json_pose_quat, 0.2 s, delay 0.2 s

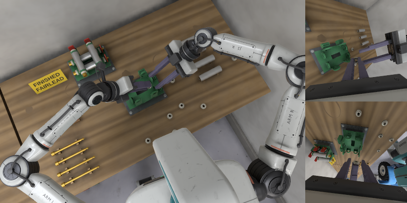R 484 -51 186, -11 70 -71, -99 -16 0, 42. L 478 -8 183, 11 -70 -71, -5 -72 69, 14. Base. Camera 187 57 1128, 23 -7 -97, -32 -95 -1
{"right": {"position": [0.484, -0.051, 0.186], "rotation": [0.247, -0.703, 0.601, 0.290], "gripper": 0.042}, "left": {"position": [0.478, -0.008, 0.183], "rotation": [0.376, 0.925, -0.002, 0.060], "gripper": 0.014}, "base": [0.000, 0.000, 0.000]}

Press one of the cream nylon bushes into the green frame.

{"right": {"position": [0.484, -0.046, 0.181]}, "left": {"rotation": [0.375, 0.925, -0.001, 0.060], "gripper": 0.000}}
